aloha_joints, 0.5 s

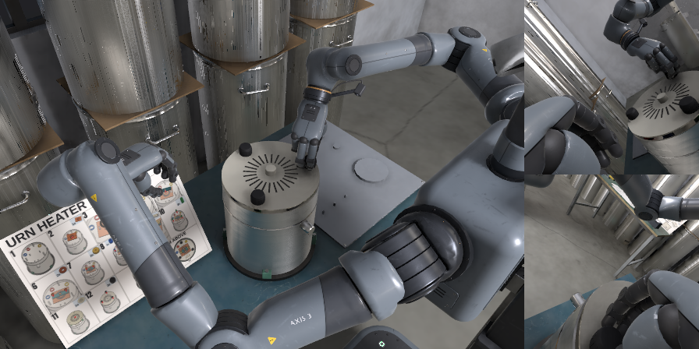R joints 79 55 -62 116 121 -65 -41, 429 31 294, -3 4 -100, -41 91 5, 23, tips 18 27 123, 25 68 124, 6 66 124, -14 43 56. L joints 26 63 17 92 116 -99 -48, 523 367 373, 10 -33 -94, -26 90 -35, 20, tips 17 -29 123, 25 -65 125, 6 -65 124, -14 -66 121. Torso joints 624. Base. Camera -51 625 991, 52 -48 -70, -67 -74 0
[0.447, 1.103, 0.288, 1.606, 2.019, -1.722, -0.830, 0.21, 0.017, -0.029, 0.123, 0.025, -0.065, 0.125, 0.006, -0.065, 0.124, -0.014, -0.066, 0.121, 1.373, 0.963, -1.075, 2.024, 2.108, -1.138, -0.721, 0.24, 0.018, 0.027, 0.123, 0.025, 0.068, 0.124, 0.006, 0.066, 0.124, -0.014, 0.043, 0.056, 0.624, 0.000, 0.000, 0.000]

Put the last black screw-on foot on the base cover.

[0.446, 1.103, 0.289, 1.607, 2.020, -1.722, -0.830, 0.21, 0.017, -0.028, 0.124, 0.025, -0.065, 0.125, 0.006, -0.065, 0.124, -0.015, -0.065, 0.121, 1.377, 0.972, -1.090, 2.044, 2.078, -1.115, -0.681, 0.09, 0.019, 0.037, 0.121, 0.025, 0.062, 0.123, 0.006, 0.062, 0.123, -0.013, 0.042, 0.057, 0.624, 0.000, 0.000, 0.000]
